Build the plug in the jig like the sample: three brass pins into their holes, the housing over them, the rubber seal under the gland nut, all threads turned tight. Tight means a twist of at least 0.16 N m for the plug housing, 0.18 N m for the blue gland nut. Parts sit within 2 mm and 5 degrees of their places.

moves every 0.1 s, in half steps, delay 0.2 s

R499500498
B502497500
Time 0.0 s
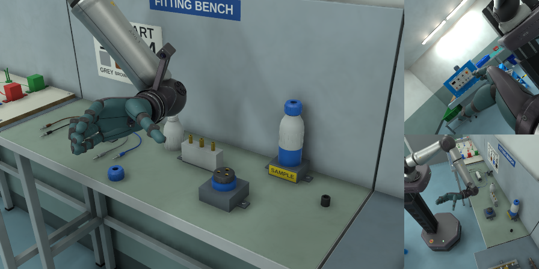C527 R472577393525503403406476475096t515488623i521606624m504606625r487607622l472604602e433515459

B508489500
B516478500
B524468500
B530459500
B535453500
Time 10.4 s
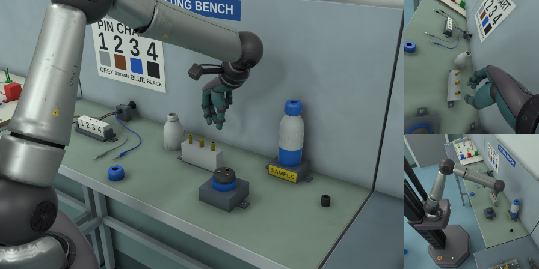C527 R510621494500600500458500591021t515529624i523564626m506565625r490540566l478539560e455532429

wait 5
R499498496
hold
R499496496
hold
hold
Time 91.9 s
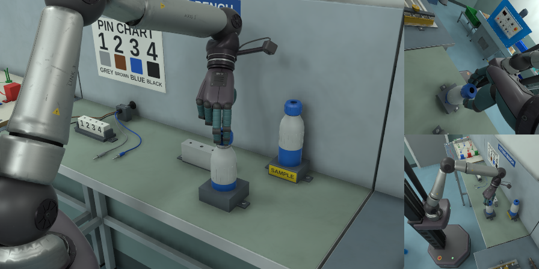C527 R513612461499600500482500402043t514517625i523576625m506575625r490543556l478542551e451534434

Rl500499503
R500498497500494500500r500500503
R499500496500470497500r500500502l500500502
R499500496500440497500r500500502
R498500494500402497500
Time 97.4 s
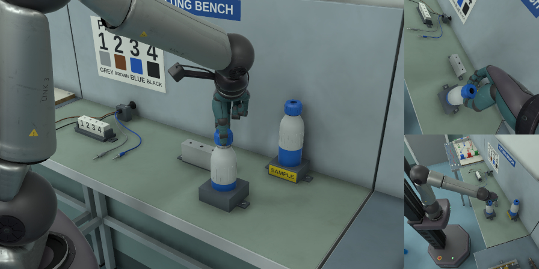C527 R513612461500600499512501599033t515520625i524568626m506570625r490542557l478541551e454519387

R500500497500584497500
R500500497500576497500e454496515
R500500497502570499500
R499500498500568500500
R500500497500570500500e479500522
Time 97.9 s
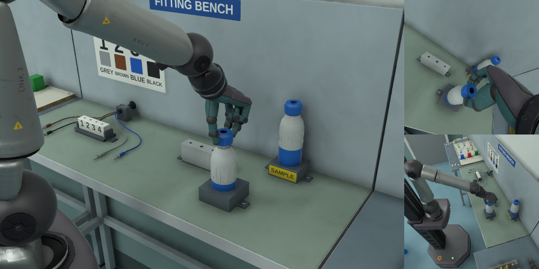C527 R514612461500600500568500574033t515521625i524569626m506570625r490542556l478541551e440516388

R500500497499574498500
R502500496499578498500
R502500496498582497500
R502500496498600497500
R504500495496622498500e513516584
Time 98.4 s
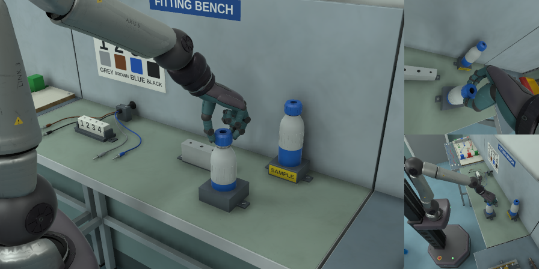C527 R513612461499600501594501534033t515521625i524569626m506570625r490542556l478541551e436516392

R502500496496644498500
R501500494496656498500
R499500496496660498500
R497500495496660498500
R495500496496660501500
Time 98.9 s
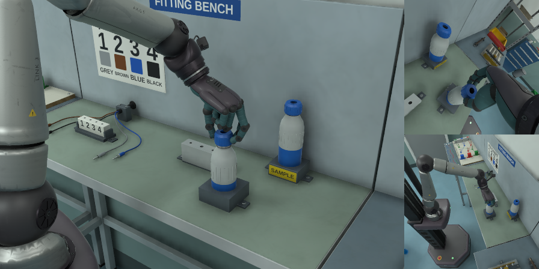C527 R514613460499600502587501450033t515520625i524569626m506570625r490542556l478541551e439519407

R495500496497660502500t503512498i499493499r500501499
R494500499497640502500t501505499i499497499m500498499
R496500498497612502500t500499500i500501500m500501500r500499500
R496500498497572502500t500498500i500503500m500503500r500499500
R498500497498540501500t500496500i500505500m500505500
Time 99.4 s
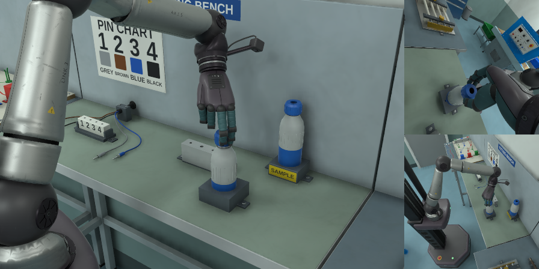C527 R514613460501600501501501400035t515520625i524569626m506570625r490543556l478541551e448530430

Rt501493500i500511500m500508501r500500503l500499502
Rt501493500i500509500r500499503l500499503
R499498498t500498500i500505500r500499507l501497504
Rl501499505
Rt500502500r500500503
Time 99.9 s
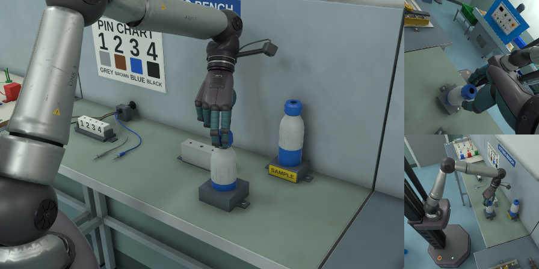C527 R513613460501600500477500403052t515512625i524580626m506578626r490541559l478540554e452534434

R500498497501480502500r500500502l500501503
R500498497501450502500m500501500r500500502l500500502
R500498497501412502500
R500498497500380500500r500500502
R500498497499358498500
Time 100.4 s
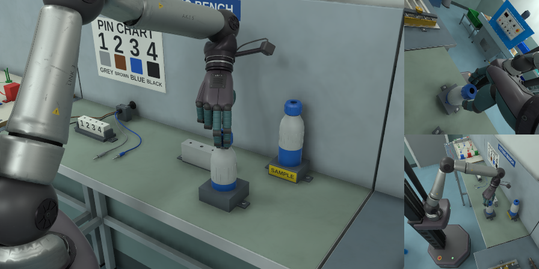C527 R514613460500600500491500400051t515514625i524580626m506579626r490541565l479539559e451533433

R502498499499346498500
R500498500499342498500
R500498503500340500500
R497498502500342500500
R496498501502346499500
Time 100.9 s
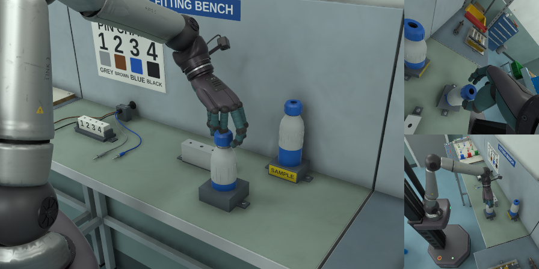C527 R514613460500600500576500435051t515514625i524580626m506580626r490540566l479539559e441523417

R496498501502362499500
R497498500500386497500
R499498498503408498500
R500498497503420498500e504496461
R500496497502426499500
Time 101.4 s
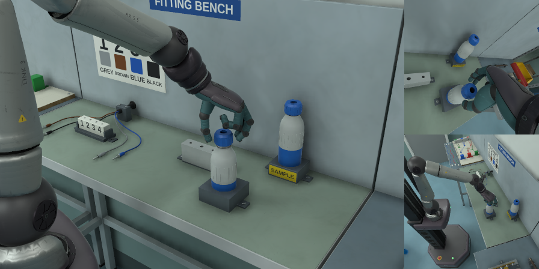C527 R513613461499600499597501524051t515514625i524580626m506580626r490540566l479539559e436517396

R502496496502430499500
R502496499502432499500e521500478
R502498499502432499500
R502498499502430499500
R502496499502422499500e545504483
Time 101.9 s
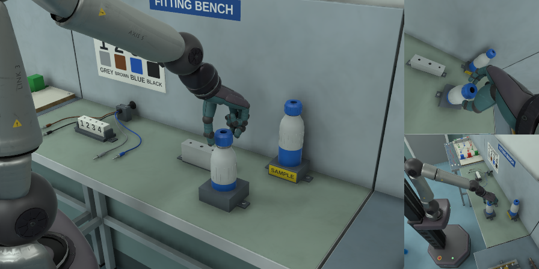C527 R513613461499600499575501566051t515514625i524580626m506580626r490540566l479539559e438516390

R500496500502412499500
R500496500504402499500
R498496501503386500500
R497496500503368500500
R499496498503354500500
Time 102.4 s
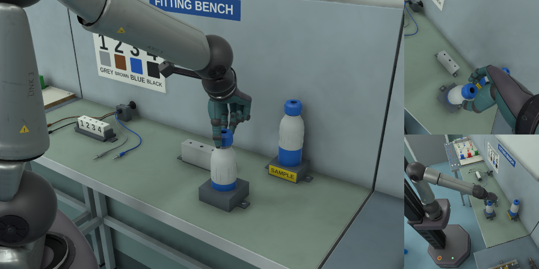C527 R513613461500600499528501596051t515514625i524580626m506580626r490540566l479539559e447517388

R499498496503346500500
R500500493503342500500
R499500491501340502500
R499502491500340500500
R500502493498340501500
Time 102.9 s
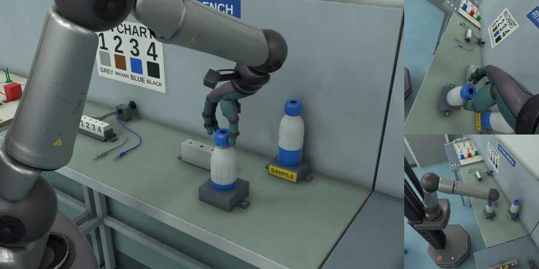C527 R513612461501600500435500576051t515514625i524580626m506580626r490540566l479539559e470525388

R501502494497356500500t500505500i500494500m500494500
R502500496497384500500
R500500497497420500500t500505500i500494500m500494500
Rt500505500i500493500m500494500
R499500498497480500500t500505500i500494500m500494500
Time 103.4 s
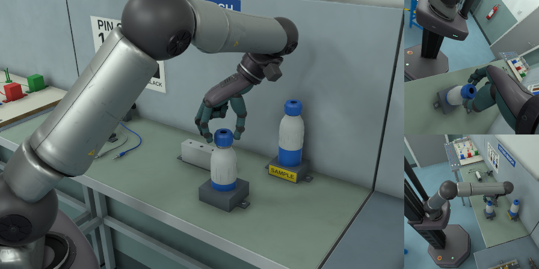C527 R513613460500600501400500491042t515517625i524575626m506575626r490540566l479539559e488538398

Rt500499500i500493500m500494500
Rt500502499i499498499m500499499
Rt500508499i499497499m500498499r500500499
Rt500514498i499497499m500497499r500500497l500500498
Rt500515497i499494498m500495498l501500497
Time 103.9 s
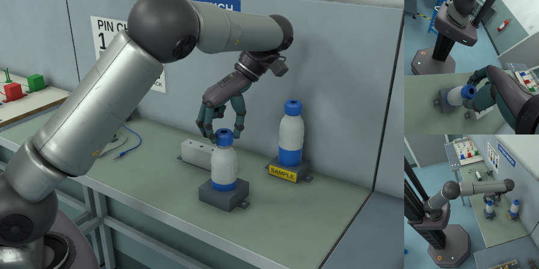C527 R513613460500600500403500477036t516518625i524568626m506569626r490540566l479539559e489540401

R499498498500516500500t500513497m500494498r500500497
R499500498500542500500i499493499m500493498r500500497l501501497
R499498498500580500500
R499500498502614499500t501513498r500500497l500500498
R498500501502640499500t502513498r499500497l500500498
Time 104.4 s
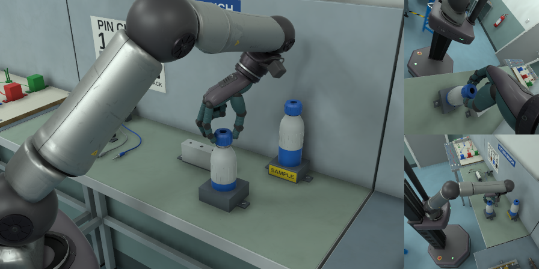C527 R513613461500600500401500489034t515520624i524568625m507570625r491540562l479540555e489540401

R500500500500652500500
R500500500500658500500m499494498r500501497l500501498
R503500500500660500500
R502500499502662499500
R503500498502662499500r499501499l500501499
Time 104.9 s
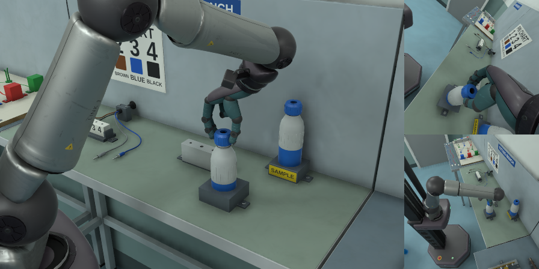C527 R513613461500600499432501574034t515520624i524568626m506569625r490541558l479541552e477529389

R504500495502650499500
R504500495502630499500
R502500496500610497500r500501499
R502500496500598497500
R502500496500586497500
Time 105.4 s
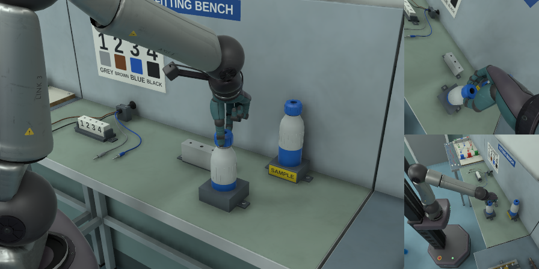C527 R513613461499600499527501596033t515520624i524568626m506569625r490542556l478542551e451518387

R500500497502578499500e453494516
R500500497502572499500
R500500497500570500500
R500500497500570500500e477500523
R500500497499574498500
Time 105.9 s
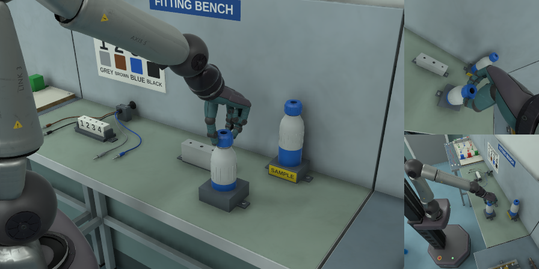C527 R514613461499600500574500567033t515520624i524568626m506569625r490543556l478542551e439516389

R500500497499580498500
R502500496498586497500
R504500495499600498500e501508558
R504500495497620500500
R501500494497640500500
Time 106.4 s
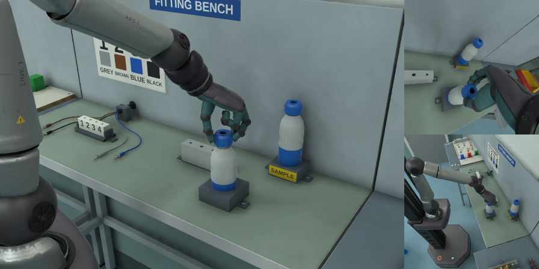C527 R513613461499600501597501522033t515520624i524568626m506570625r490543556l478542551e436516394

R501500494496654498500
R498500494496660498500e525548641
R497500495497662500500
R495500496497662500500
R493500497498662501500
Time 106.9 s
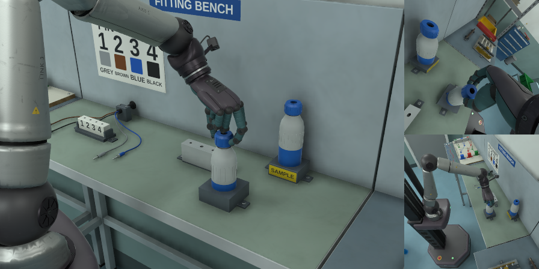C527 R514613460500600501575501433033t515520624i524568626m506569625r490543556l478542551e439521413

R493500497497646502500t501507499i500497499m500497499
R494500499498618504500t501500500i500499500m500499500
R494500499498580504500t500498500i500502500m500502500
R496500498500546503500t500496500i500505500m500504500
Rt500492500i500513500m500510500r500499502l500499501
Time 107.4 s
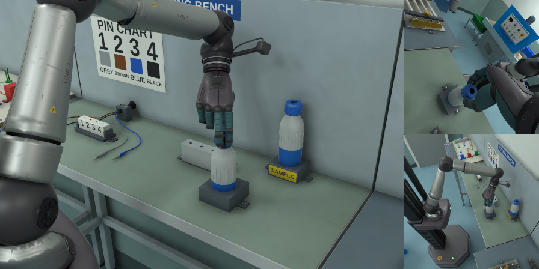C527 R514613460501600500487500401035t515518625i524568626m506570625r490543556l478542551e448533434

Ri500510500r500497503l500500503
Rt500498500r500498506l500499503
R499498498501500502500t500502500r500499504l501498506
Rr500500503
R499498498501484502500i500499500r500500502l500500503
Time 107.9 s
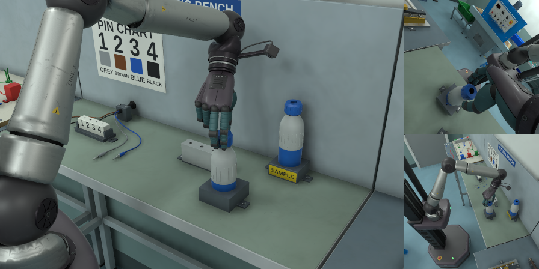C527 R513613460500600500473500404053t515512625i524580626m506580625r490540560l478541554e451535436

R499498498500456500500r500500502l500500502
R500498497500420500500r500500502
R500498497500386500500r500500502
R503498498500362500500r500500502
R502498499500348500500
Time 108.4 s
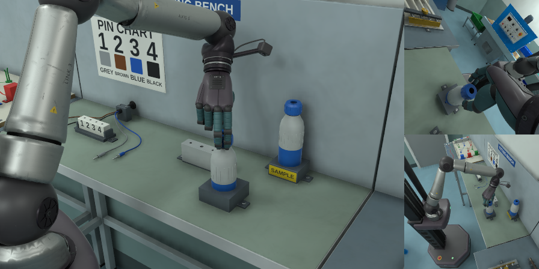C527 R513613460500600500498500400051t515514625i524579626m506580625r490540564l478539559e449533434

R502498499500342500500
R498498501500340500500
R498498501502340499500
R497500502502340499500
R496498501500352497500
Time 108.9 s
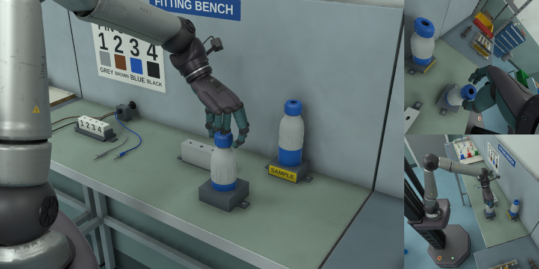C527 R514613460499600500584501446051t515514625i524579626m506580625r490540566l478539559e439522415

R497498500500376497500
R497496500500400497500
R499498498502416499500
R500498497502424499500e509498464
R502496499503428498500
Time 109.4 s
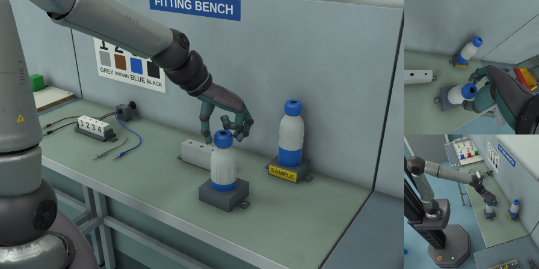C527 R513614461499600499595501531051t515514625i524579626m506580625r490540566l478539559e436516396

R503496498502430499500
R502496499502430499500e528500478
R502498499502430499500
R499498498502424499500
R500496497503414500500
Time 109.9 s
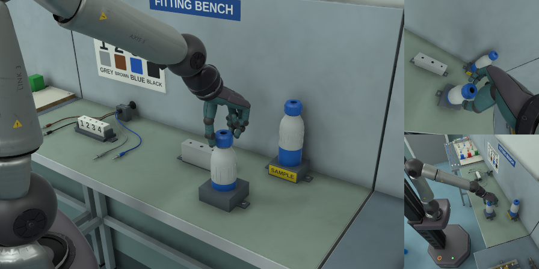C527 R513614461499600499570501571051t515514625i524579626m506580625r490540566l478539559e438516391

R500494500504406499500
R498496501503394500500
R498496501503374500500
R497498500503358500500
R499498496503346500500e641552506
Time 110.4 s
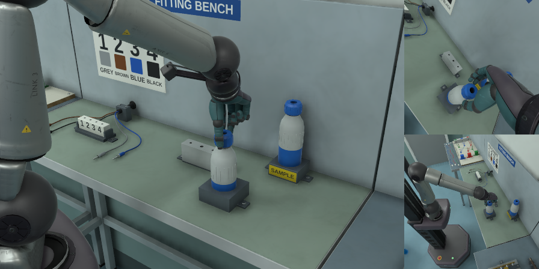C527 R513613461500600499517501599051t515514625i524579626m506580625r490540566l478539559e448517389

R498500494503342500500
R500500493501342502500
R500500493501340502500
R500500493498340501500
R501500494498354501500t500505500i500494500m500495500
